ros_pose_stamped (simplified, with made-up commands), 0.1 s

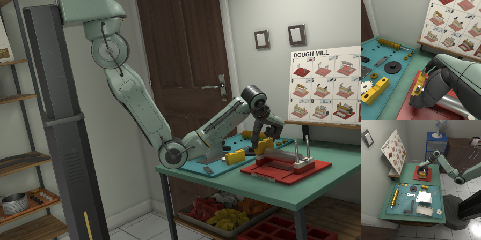R 608 -6 861, -10 35 -93, 97 23 -1, 53, tips 20 7 149, 19 104 150, 8 54 76, -13 52 67. Base. Camera -165 -1314 1300, 31 93 -20, 92 -35 -16
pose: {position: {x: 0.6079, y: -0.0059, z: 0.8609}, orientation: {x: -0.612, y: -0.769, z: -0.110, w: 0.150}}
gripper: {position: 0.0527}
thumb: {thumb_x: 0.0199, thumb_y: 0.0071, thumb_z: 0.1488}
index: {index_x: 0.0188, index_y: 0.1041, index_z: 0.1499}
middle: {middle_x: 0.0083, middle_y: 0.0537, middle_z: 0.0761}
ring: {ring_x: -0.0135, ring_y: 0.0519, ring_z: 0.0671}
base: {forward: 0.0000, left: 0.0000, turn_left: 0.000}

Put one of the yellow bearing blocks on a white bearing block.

pose: {position: {x: 0.6079, y: -0.0059, z: 0.8543}, orientation: {x: -0.613, y: -0.768, z: -0.110, w: 0.148}}
gripper: {position: 0.0388}
thumb: {thumb_x: 0.0199, thumb_y: 0.0096, thumb_z: 0.1488}
index: {index_x: 0.0192, index_y: 0.1012, index_z: 0.1499}
middle: {middle_x: 0.0083, middle_y: 0.0538, middle_z: 0.0762}
ring: {ring_x: -0.0135, ring_y: 0.0520, ring_z: 0.0671}
